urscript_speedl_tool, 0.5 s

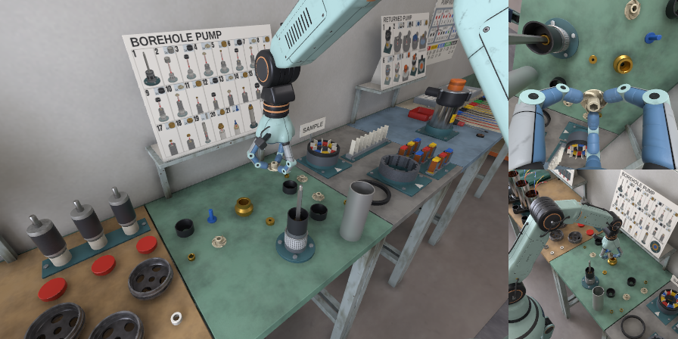R 44 355 551, 0 100 1, -57 -1 82, 33, tips 0 -25 132, 22 12 132, -21 12 132. Base. Camera 1336, -2 55 84, 100 3 0

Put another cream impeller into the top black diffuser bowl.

speedl(in_tool([0.035, -0.180, -0.094, 0.01, -0.01, 0.03]), a=5)
rq_move(222)
set_thumb([0.000, 0.000, 0.000])
set_index([0.000, 0.000, 0.000])
set_middle([0.000, 0.000, 0.000])
set_base([0.000, 0.000, 0.000])
